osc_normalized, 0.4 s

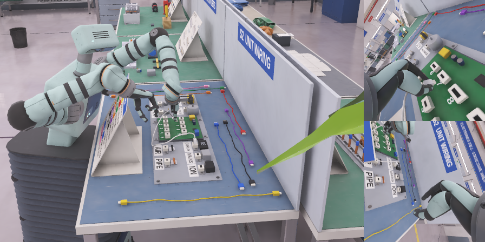R 486 -346 1073, 32 -13 -94, 68 72 13, 17, tips 13 19 104, 12 60 105, 6 36 62. L 473 132 855, -1 0 -100, 26 -97 -1, 4, tips 13 -27 104, 13 -50 106, 5 -38 53. Base. Camera 821 -1626 1660, -16 89 -42, 99 17 -2

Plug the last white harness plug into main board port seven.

[-0.003, -0.001, 0.001, 0.000, 0.000, 0.000, 0.58, 0.000, 0.000, 0.000, 0.000, 0.000, 0.000, 0.000, 0.000, 0.000, 0.000, 0.001, -0.012, -0.002, 0.010, 0.003, 0.99, 0.001, 0.041, 0.017, -0.012, -0.038, 0.019, 0.000, 0.000, 0.000, 0.000, 0.000, 0.000]
